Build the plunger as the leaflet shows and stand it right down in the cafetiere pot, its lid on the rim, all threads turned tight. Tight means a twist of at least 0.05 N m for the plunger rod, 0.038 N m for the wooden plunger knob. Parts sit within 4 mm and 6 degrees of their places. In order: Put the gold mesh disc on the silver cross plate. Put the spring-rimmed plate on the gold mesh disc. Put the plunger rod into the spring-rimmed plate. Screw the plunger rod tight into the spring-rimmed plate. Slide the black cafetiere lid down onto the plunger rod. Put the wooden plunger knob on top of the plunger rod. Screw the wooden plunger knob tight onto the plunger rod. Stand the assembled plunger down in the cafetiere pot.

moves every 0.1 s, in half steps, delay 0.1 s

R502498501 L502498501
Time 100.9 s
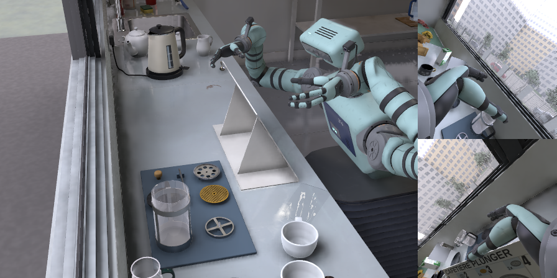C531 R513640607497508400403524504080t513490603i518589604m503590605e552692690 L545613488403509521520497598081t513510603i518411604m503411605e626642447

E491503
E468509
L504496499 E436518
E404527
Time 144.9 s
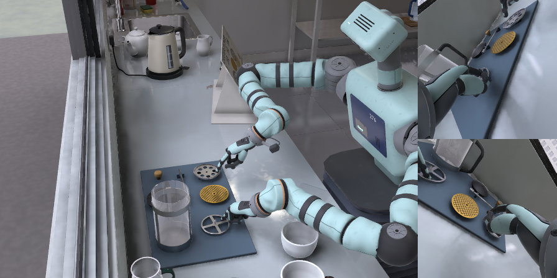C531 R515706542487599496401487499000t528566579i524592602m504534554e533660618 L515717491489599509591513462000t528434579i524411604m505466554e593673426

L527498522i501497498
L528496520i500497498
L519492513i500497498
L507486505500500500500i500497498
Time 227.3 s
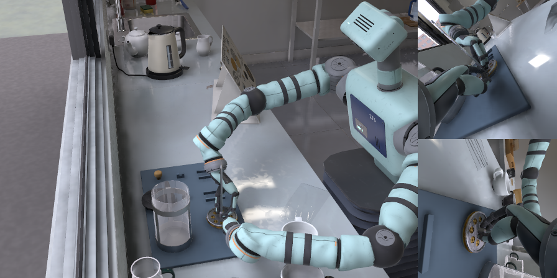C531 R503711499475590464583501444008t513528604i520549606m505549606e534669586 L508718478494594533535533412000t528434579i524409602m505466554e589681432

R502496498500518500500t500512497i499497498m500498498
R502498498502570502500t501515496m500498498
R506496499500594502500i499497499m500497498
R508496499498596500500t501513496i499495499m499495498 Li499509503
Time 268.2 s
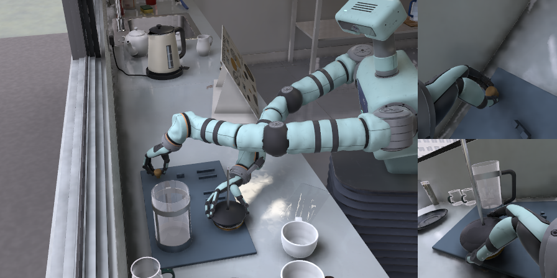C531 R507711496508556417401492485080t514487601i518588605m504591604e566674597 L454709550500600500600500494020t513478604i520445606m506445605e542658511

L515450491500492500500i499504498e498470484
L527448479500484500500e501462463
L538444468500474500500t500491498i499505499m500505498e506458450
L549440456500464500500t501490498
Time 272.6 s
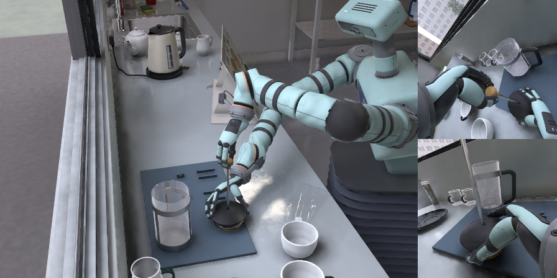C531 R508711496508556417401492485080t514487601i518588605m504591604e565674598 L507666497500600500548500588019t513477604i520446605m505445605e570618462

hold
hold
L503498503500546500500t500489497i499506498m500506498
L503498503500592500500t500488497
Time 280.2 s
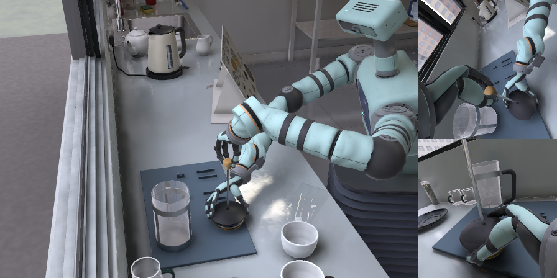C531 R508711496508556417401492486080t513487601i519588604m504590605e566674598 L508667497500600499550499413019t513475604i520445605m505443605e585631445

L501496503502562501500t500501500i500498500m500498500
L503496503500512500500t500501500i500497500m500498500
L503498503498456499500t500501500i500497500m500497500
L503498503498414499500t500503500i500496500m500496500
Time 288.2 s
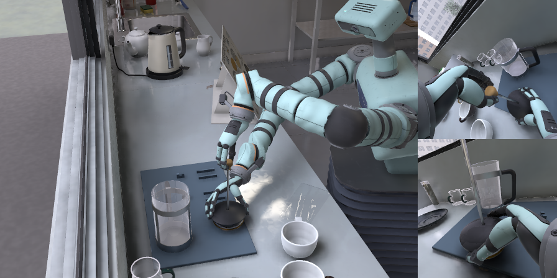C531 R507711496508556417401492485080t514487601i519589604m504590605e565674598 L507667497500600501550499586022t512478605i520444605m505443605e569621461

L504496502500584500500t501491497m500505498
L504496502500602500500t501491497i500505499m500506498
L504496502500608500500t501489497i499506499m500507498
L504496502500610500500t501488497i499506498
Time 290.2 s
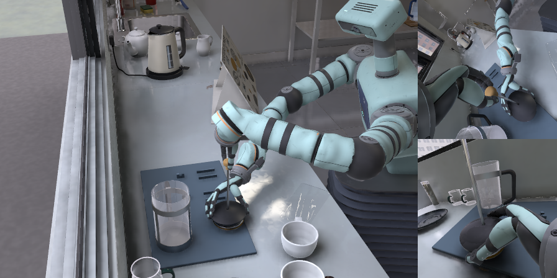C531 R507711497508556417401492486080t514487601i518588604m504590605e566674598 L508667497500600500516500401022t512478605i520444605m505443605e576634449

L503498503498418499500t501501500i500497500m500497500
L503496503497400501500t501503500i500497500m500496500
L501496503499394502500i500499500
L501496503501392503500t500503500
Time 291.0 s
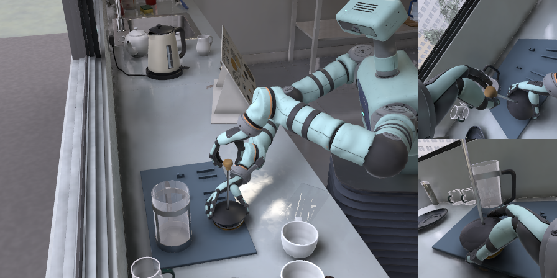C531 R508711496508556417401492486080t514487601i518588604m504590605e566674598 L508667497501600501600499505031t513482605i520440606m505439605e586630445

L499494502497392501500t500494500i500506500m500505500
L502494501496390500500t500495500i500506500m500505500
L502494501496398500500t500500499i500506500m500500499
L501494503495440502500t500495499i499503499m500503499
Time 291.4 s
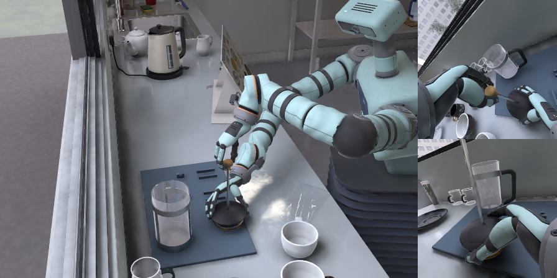C531 R507711496508556417401492485080t514487601i518588604m504590605e565674598 L507667497501600502563498578021t513478605i521444606m506443606e573624456

L502494501497490501500t501490497i499505498m500505498
L504496500500542500500t501487497m500506498
L504496502500584500500t501490497m500505498
L504496502500604500500t501490497
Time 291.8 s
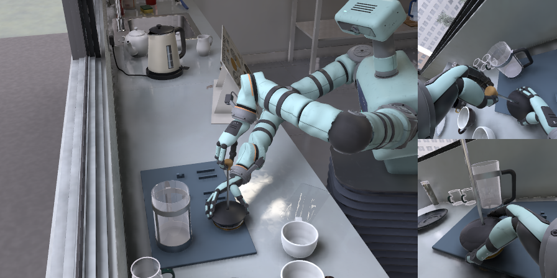C531 R507711496508556417401492485080t514487601i518588604m504590605e565674598 L507667497501600501568499573019t513476604i520445605m506443605e571623458

Rt498503501 L504496502499608502500t501489497i499506498m499506498
L504496502499610502500t501487497i499507498
L503496503500610500500
L504496502502610501500
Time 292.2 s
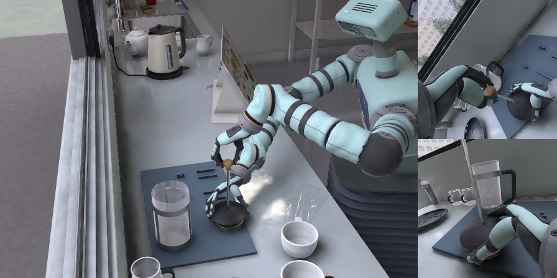C531 R508711496508556417401492486080t514487601i518589604m504590605e565674598 L508667497501600499600499499019t513476604i521446605m505443605e584630447

L504496502502610501500
L502496501502610501500
L501496503503608499500t501491498i499505499m500505499e463508515
L501496503503608499500t500497499i500502499m500502499
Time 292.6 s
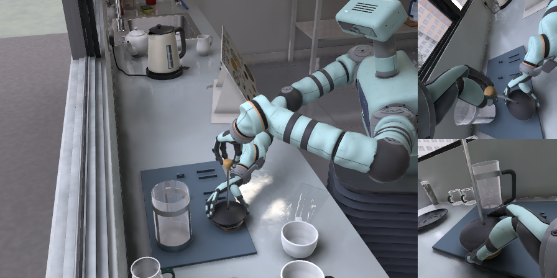C531 R508711496508556417401492486080t514487601i518589604m504590605e565674598 L508667497500600499566499425019t513476604i521446605m505443605e587632444

L501496503502602501500t500501500i500499500m500499500
L502496501500562500500t500501500i500498500m500498500
L504496502500510500500t500501500i500497500m500497500
L504498502498456499500t500501500i500497500m500497500
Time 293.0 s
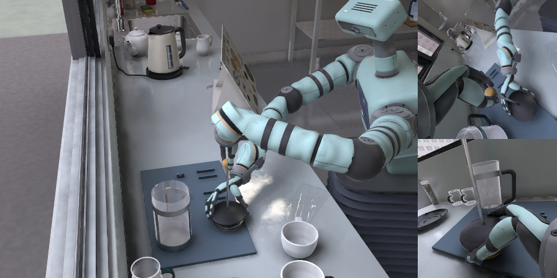C531 R507711496508556417401492485080t514487601i518589604m504590605e566674598 L508667497500600501515501401023t513479605i521445605m505442605e576634449

L504498502498414499500t500503500i500496500m500496500
L503496503499396502500m500499500
L501496503499392502500i500497500
L501496503499392502500
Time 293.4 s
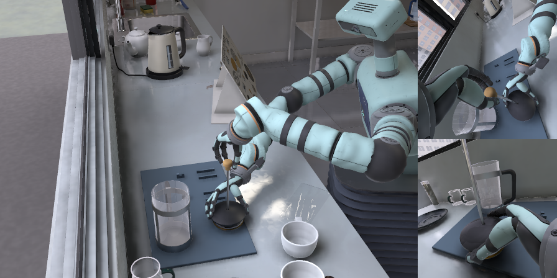C531 R508711496508556417401492486080t514487601i518589604m504591605e566674598 L508667497501600499571499430029t513481605i521441605m505439605e585632445

L501496503499390502500
L499494502499390502500i499500500m501500500
L499494502499390502500t500496500i499503500m501503500e453488528
L499496502499390502500t500494500i499505500m501505500
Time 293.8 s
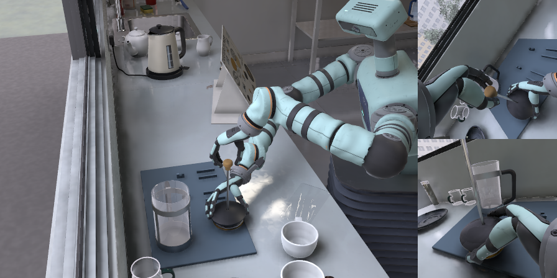C531 R508711496508556417401492486080t514487601i518589604m504591605e566674598 L508667497502600500600498505030t513482605i520439605m505440605e586630445

L499494502497390503500t500494500m500505500
L499494502497390503500t500495500i500505500m500499500e431466564
L501494503497400503500t500499499i500501500m500501499
L502492501496440500500t501494498i500502499m500504498
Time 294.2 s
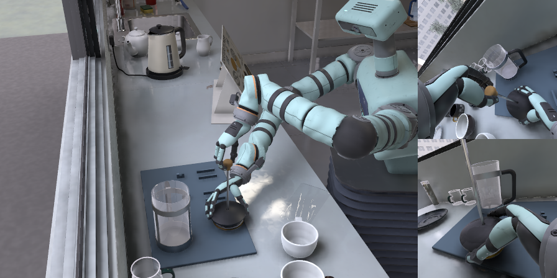C531 R507711496508556417401492485080t514487601i518589604m504591605e566674598 L507667497500600502563499577022t512477605i520444606m506441606e573625456

L502494501496488500500t501489497i499505499m499507498
L504496502497542501500i499505498
Rt497502500i497495502m502494501 L504496502500584500500t501489497
L504496500500602500500t501488496i499506498m500507498
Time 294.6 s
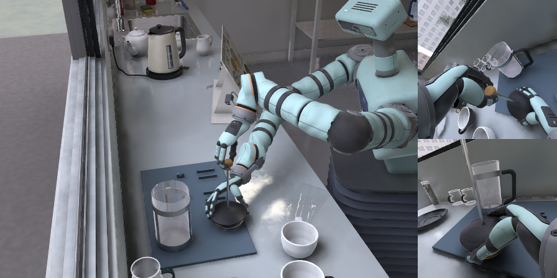C531 R508711496508556417401492485080t514487601i518589604m504591605e566673597 L507667497500600500569500573019t513475604i520444605m505443605e571623458

L504496502500608500500
L501496503500610500500
L501496503502612501500
L504496502502610501500
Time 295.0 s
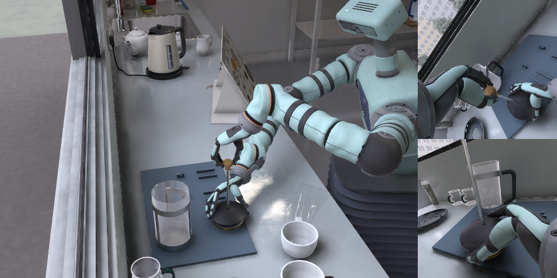C531 R508711496508556417401492486080t513487601i518588605m504590605e566673597 L508667497501600499600499499019t513476604i519444605m505443605e583630447

Rt499502501m501495501 L502496501502610501500
L502496501502608501500
L501496503503608499500
L501496503503610499500e443514526
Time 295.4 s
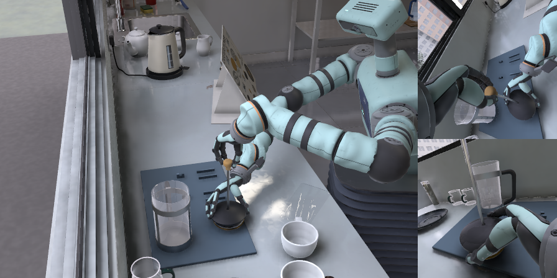C531 R508711496508556417401492486080t513486601i518588605m504590605e566673598 L508667497500600499566499425019t513476604i519445605m505444605e587632444

Rt500504501i497496501 L501494503502602501500
L501494503502564501500
L503496503
hold
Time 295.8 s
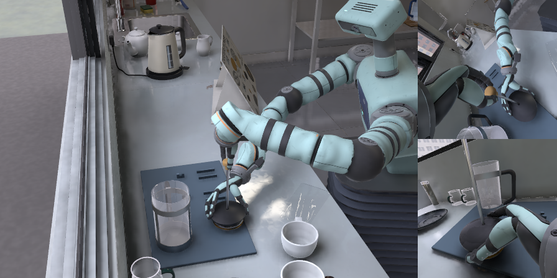C531 R507711497508556417401492486080t514487601i518589604m504590605e566674598 L507667497499600501513501401019t513476604i519445605m505444605e576635449

L506496502498500499500
hold
L501496503t500490497i500504499m500505498
L501496503500498500500t500497500i500501500m500502500
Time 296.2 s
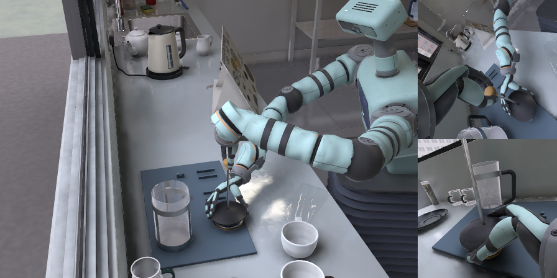C531 R507711496508555417401492486080t514487601i518589604m504591605e566674598 L508667497500600500513500401019t513476604i519445605m505444605e576635449

L504496502500496500500t500501500i500499500m500499500
L504496502500496500500t500501500i500498500m500498500
L501498503500488500500t500501500i500497500m500498500
L501498503500454500500t501501500i500497500m500497500
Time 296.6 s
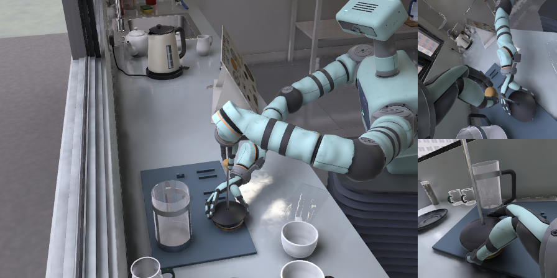C531 R507711496508556417401492486080t514487601i518589604m504591605e566674598 L508667497500600500516500401024t512479605i520443605m505442605e576635449

L503496503498418499500t501501500
L504496502500400500500t501501499
L502496501499394502500t500500499
L501496503499392502500t500501500
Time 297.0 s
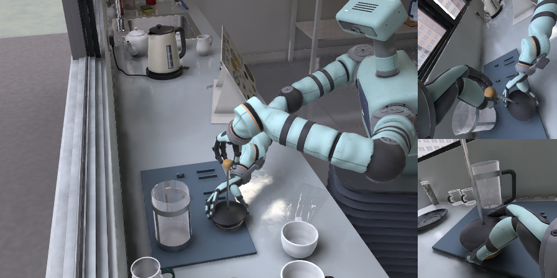C531 R508711496508556417401492486080t514487601i518589604m504591605e566674598 L508667497501600500571499430027t513480604i520441605m505440605e585632445

L500496504501390503500t500501500i500499500
L501496503499392502500t500502501
L500496500499392502500t500498500i500501500m500503500e455486529
L499494502499390502500t500496500i500503500m500505500
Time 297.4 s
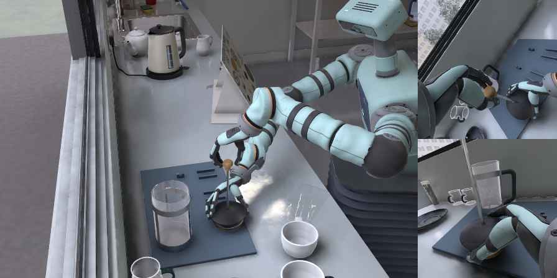C531 R508711496508556417401492485080t514487601i518589604m504591605e566674598 L508667497501600501600499505029t513482604i520440605m505440605e586630445

L499494502497390501500t500495500i500503501
L499496502496390500500t500496500i500503501m501500500
Rt498502500m501494500 L502494501496398500500t500496500i500504500
L502494501495440502500t500501500i500506500
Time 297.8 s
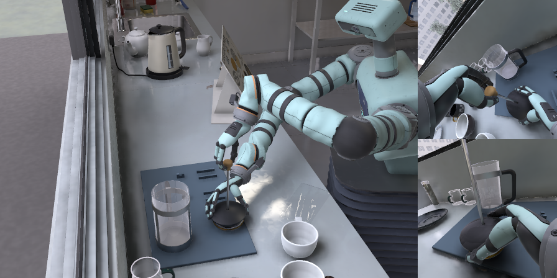C531 R508711496508556417401492485080t514487601i518589604m504591605e565674598 L507667497501600502563498577023t513478605i520443606m505442606e573625456

L502494501496490500500t500497499i500502499m500504499
L504496500498542499500t501491498i499504499m499506499
L504498502500584500500t501489497m499506498
L504496502500604500500t501489497i499505498
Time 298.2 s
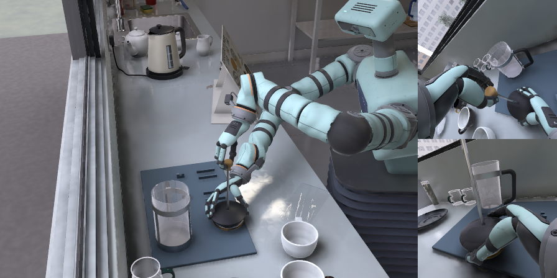C531 R507711496508556417401492485080t514487601i518589604m504590605e565674598 L507667497500600500568500573020t513477604i520445605m505443605e571624458

L504496502500610500500t501488497m500506498
L504496502500610500500t500487496i500506498
L504496502500610500500
L504496502502610501500
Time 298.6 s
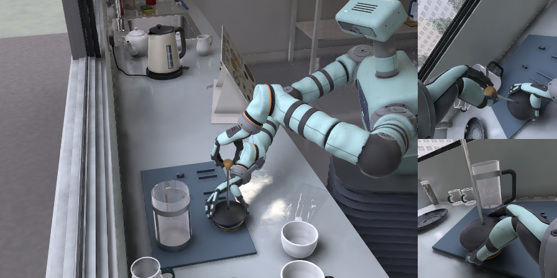C531 R508711496508556417401492486080t514487601i518589604m504590605e565674598 L508667497501600499600499499019t513476604i520445605m505443605e583630447

L502496501502610501500
L502496501502608501500e488506503
L501496503503610499500t500491498i499504499m500505498
L501496503503610499500t500497500i500501500m500502500
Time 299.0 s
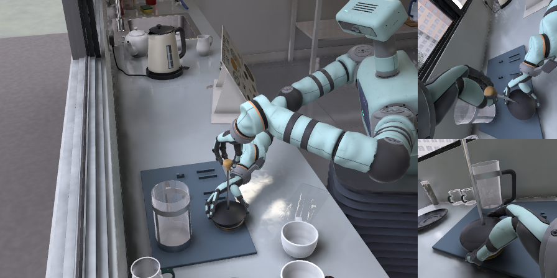C531 R508711496508556417401492486080t514487601i518589604m504590605e566674598 L508667497500600499567499425019t513476604i520446605m505443605e587632444

L501496503503602499500t500501500i500499500m500499500
L501496503502562501500i500498500m500498500
L501496503502512501500t500501500i500498500m500498500
L504496502500458500500t500501500i500497500m500497500
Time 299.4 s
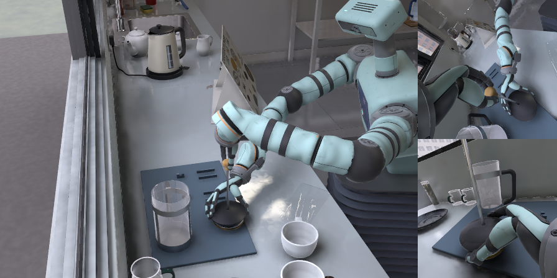C531 R507711496508556417401492485080t514487601i518589604m504590605e566674598 L508667497500600500515500401022t513478604i520445605m505442605e576635449

L504498502498414499500t500502500i500497500
L503496503500396500500t500502499
L501494503499394502500i500498500
L501496503499392502500t500502500i500498500
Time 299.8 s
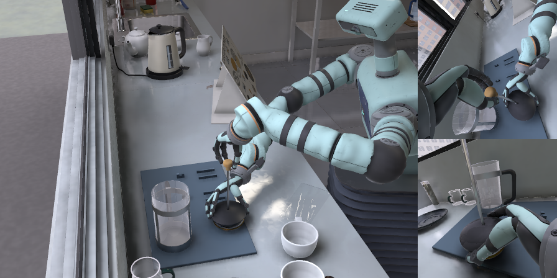C531 R508711496508556417401492486080t514487601i518589604m504590605e566674598 L508667497501600499571499430027t513480604i520441605m505439605e585633445

L500496504501390503500
L498496504501390503500e473488517
L499496502499390502500t500498500i499502500m500503500
L499494502497392501500t500495500i499504500m500505500
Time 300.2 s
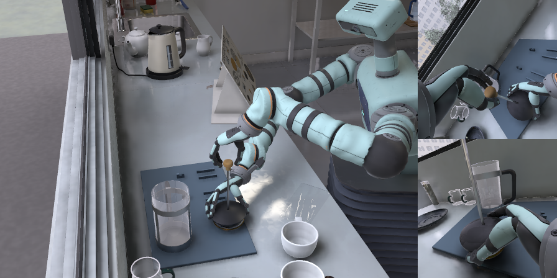C531 R508711496508556417401492485080t514487601i518589604m504590605e566674598 L508667497501600501600499506030t513482604i520440605m505439605e586630445

L499496502497392501500m500505500
L501496503497390501500t500496500i500504500m500505500
Rt497503501i498496501m501495501 L502494501497398501500t500501500i500504500m500500499
L502494501496440500500m500500499
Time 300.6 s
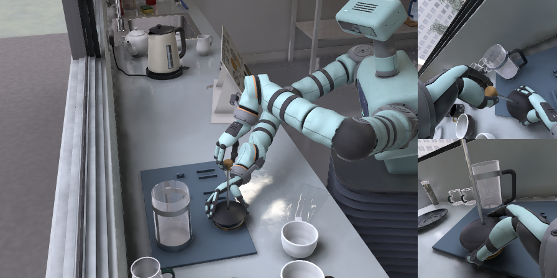C531 R508711496508556417401492485080t514487601i518588604m504590605e566674598 L507667497500600501563499577022t513478604i520444605m505443606e573626455

L501494503496490500500t500496499i500500499m500503499
L504496502498542499500t501491498i500502499m500506499
L504498502501584498500
L504496502500602500500i499503499m500506498e557530444
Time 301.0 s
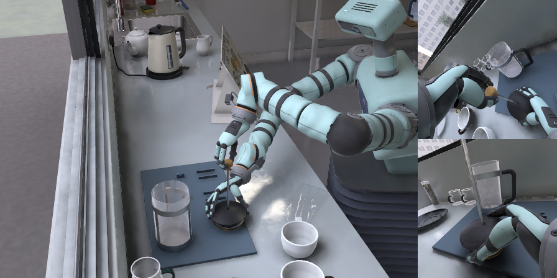C531 R508711496508556417401492485080t513487601i518589604m504590605e566674597 L507667497500600500569500573020t513477604i520445605m505444606e571625458

L504496502500608500500t500492498i499504499m500506498
L503496503500610500500t500490497m500507497
L504496502502610501500t500489497i500505499
Rt499503501 L504496502502610501500t500488497m500508497
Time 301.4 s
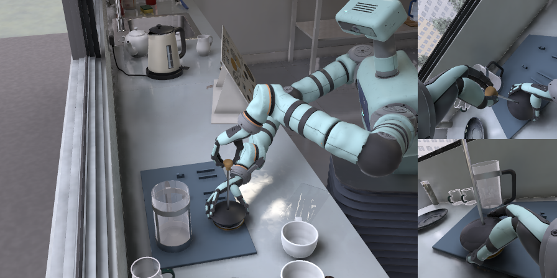C531 R508711496508556417401492485080t513487601i518589604m504590605e566674598 L508667497501600499600499499019t513477604i520445605m506444605e583630447

L502496501502610501500
L502496501503608499500i499504499
L501496503503608499500
L502496501502610501500
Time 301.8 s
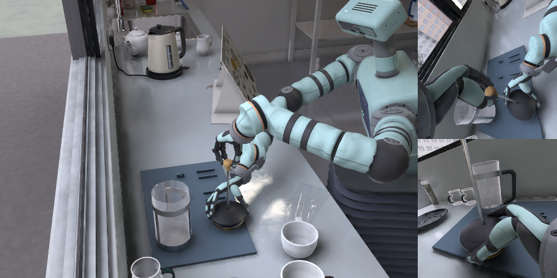C531 R508711496508556417401492485080t513487601i518589604m504590605e566674598 L508667497501600499566499425019t513477604i520446605m506444605e586632444

L504496502502602501500e434518533
L503496503500562500500
L503496503500522500500
hold
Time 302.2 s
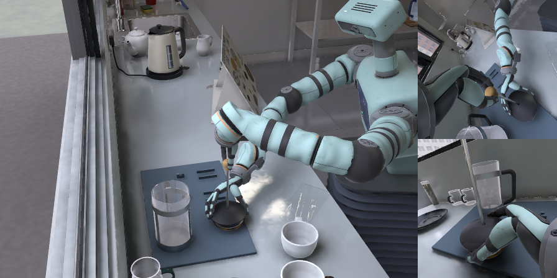C531 R507711496508556417401492486080t513487601i518589604m504590605e565674598 L508667497500600501513501401019t513477604i520446605m506444605e576635449

Rt500503501
hold
L501496503t500491498i500503499m499506498
L501496503498498499500t500497500i500501500m500502500
L504498502498496499500t500501500i500499500m500499500
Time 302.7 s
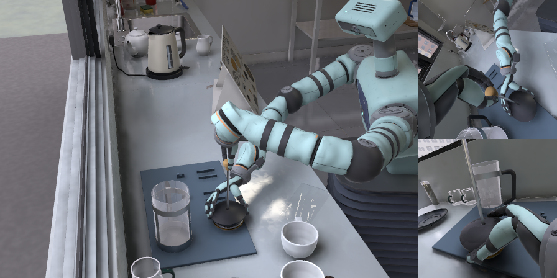C531 R507711497508556417401492486080t514487601i518589604m504590605e565674598 L508667497500600501512501401019t513477604i520446605m506444605e576636449

L504498502500496500500t500501500i500498500
L501498503500488500500t500501500i500497500m500498500
L501496503500454500500t500501500i500497500m500497500
L504496502500418500500t501502500i500497500m500497500
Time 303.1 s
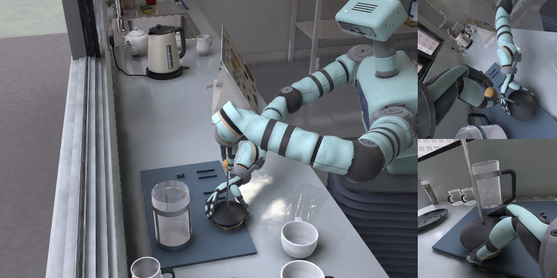C531 R508711496508556417401492486080t514487601i518589604m504591605e566674598 L508667497500600500518500402024t512480605i520444605m506443605e576635449

L504496502499400502500t501502499
L501496503499394502500m500498500
L501496503499392502500t500501500i500498501
L501496503499390502500
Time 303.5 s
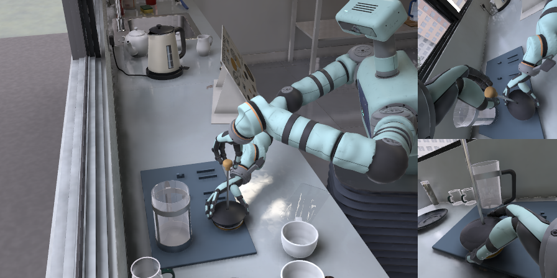C531 R508711496508556417401492486080t514487601i518589604m504591605e566674598 L508667497501600499578499437028t513482604i520441605m506440605e587632444

L501496503501390503500
Rt498502500 L499496502499390502500t500498500i500503500m500503500e456484527
L499496502499390502500t500495500i500506500m500505500
L499494502497390503500i500506500m500505500
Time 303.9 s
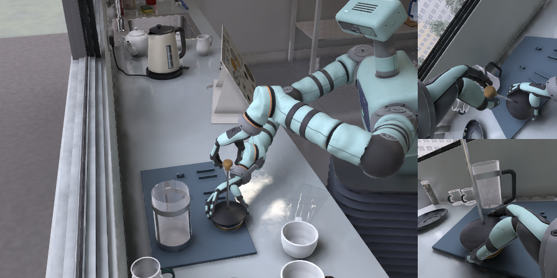C531 R508711496508556417401492485080t514487601i518589604m504591605e566674598 L508667497501600501599499516029t513482604i520440606m506440605e583629447

L500496500497390501500t500496500i500506500m500501500
L502494501496400500500t500496500i500501499
L504494502496440500500t500499500i499502499m500503499
L502494501497488501500t500494498i499505498m499506498
